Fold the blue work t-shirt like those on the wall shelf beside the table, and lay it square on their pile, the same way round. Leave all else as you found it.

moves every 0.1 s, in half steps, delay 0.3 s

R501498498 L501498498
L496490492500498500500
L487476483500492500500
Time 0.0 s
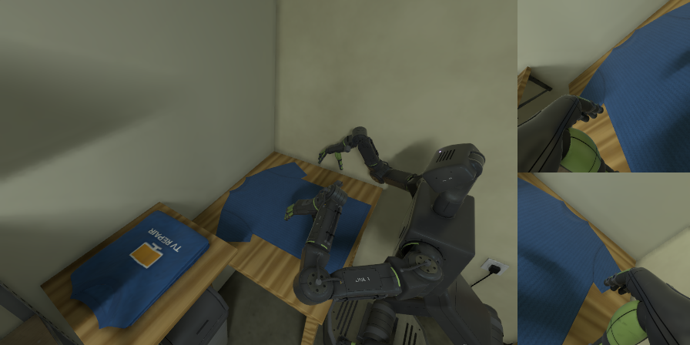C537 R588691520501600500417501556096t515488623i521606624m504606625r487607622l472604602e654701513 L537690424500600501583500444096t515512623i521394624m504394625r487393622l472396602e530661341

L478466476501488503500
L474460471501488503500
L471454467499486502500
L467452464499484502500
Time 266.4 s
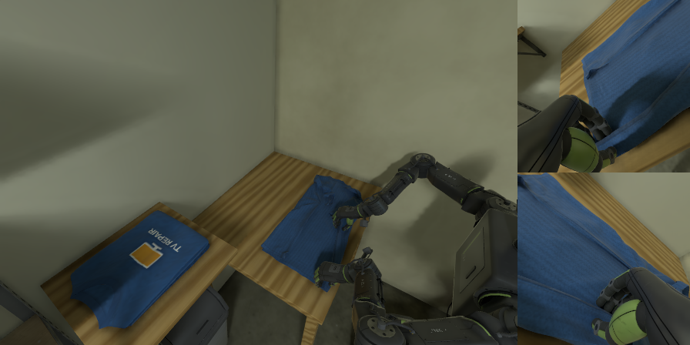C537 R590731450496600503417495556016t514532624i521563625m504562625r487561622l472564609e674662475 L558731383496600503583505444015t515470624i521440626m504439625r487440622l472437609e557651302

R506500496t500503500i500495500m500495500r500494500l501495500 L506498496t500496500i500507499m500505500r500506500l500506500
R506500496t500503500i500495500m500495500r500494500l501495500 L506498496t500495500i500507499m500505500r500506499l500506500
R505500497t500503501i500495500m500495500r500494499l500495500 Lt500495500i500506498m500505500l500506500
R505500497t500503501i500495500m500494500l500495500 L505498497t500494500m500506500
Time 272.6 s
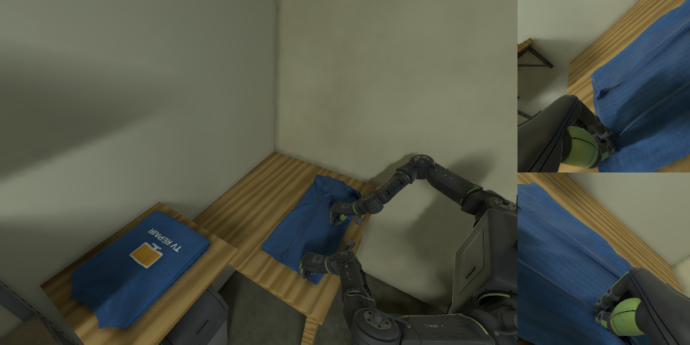C537 R583729455488599508418486556000t513542625i521552626m501550626r487547621l472549609e673663475 L542729393488599508582514444000t514464625i521450625m504450626r487452621l472451609e556652306

R498496499t503500498i500504499m502508499r500510500l499512501 L498494499t501495497i500494500m500490500r499486501l499487501
R497494501t502485500i499514500m501513500r500522502l500518500 L499494502t500509499i500484501m501484500r500483501l499482500
Rt501482500i499516499m501519500r500517501e494492498 L499494502t500514500i499483499m500486500r501489500l501485500
R500494500t501482500i499514499m501513499r500510499l499511499 L499496502t500516501i500485499m500489500r501492499l501492499
R500494500t500492500i500506499m501506499r500503499l501506499 L498496499t500507500i500493499m500495500r500494499l501495499
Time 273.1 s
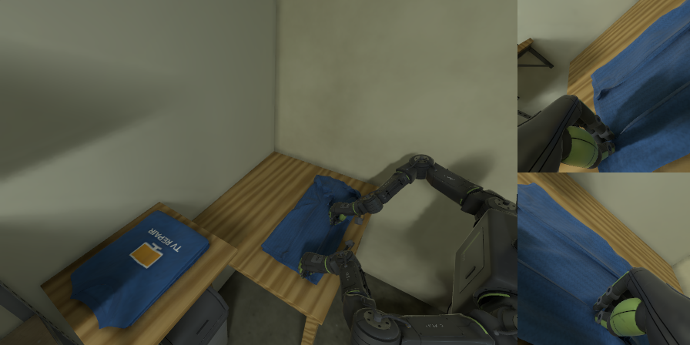C537 R583729455488599508418486556000t514542624i522553626m503552626r487551622l472553610e673663475 L542729393488599508582514444000t515462624i522448626m504447625r487447622l471446610e556652306

R499494502t500498500i500501500 L498494499t500501500i500498500m500498500r500495500
R497496501 L497494501i500501500
R497492501t500501500r500501500 L499492502
R499472508t500501500 L499482502i500501500
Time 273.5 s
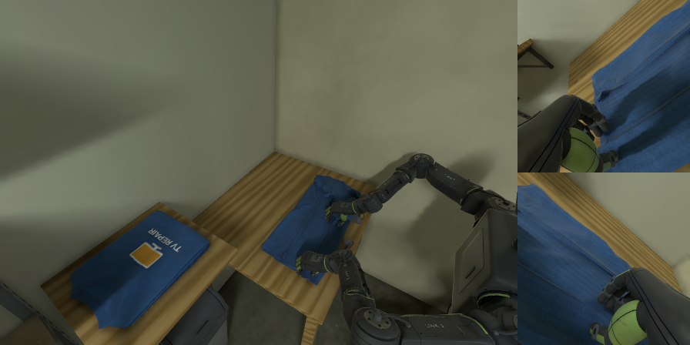C537 R582729455488599508418486556029t515525624i521569625m504569625r487567622l471568609e672662475 L541729393488599508582514444028t515475624i521432625m504432625r488435621l472432609e557651306

R501450517499500497500 L500468500
R501442521 L499460502e503474497
R498444527499500497500 L499460504e504472501
R497460535497500495500 L498462508
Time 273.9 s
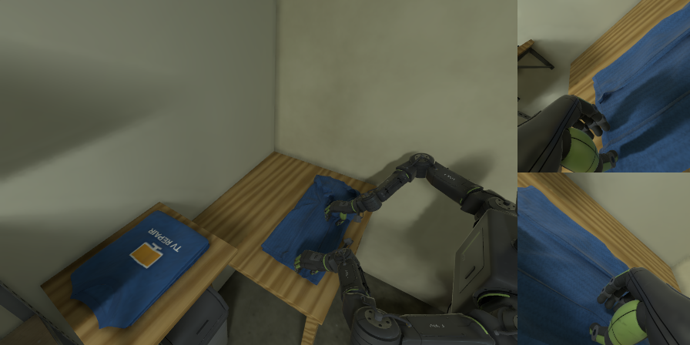C537 R581727456489599507418486555029t515525624i521569625m504568625r487569622l473571609e673661475 L540728394488599508582514444029t515475624i521431625m504431625r488431622l472429609e557650306

R499478542 L495466509
R499486548499500497500 L492470512
R499488554 L491472516502500501500
R501490561498500499500 L491474522
